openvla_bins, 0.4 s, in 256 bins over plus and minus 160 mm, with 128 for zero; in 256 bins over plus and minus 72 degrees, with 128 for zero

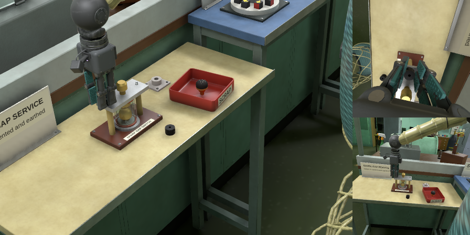R -183 -50 1453, 5 82 57, -68 -39 62, 24. Base. Camera 918, -6 -82 -58

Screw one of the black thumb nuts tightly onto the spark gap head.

126 123 136 132 198 177 0 128 128 128
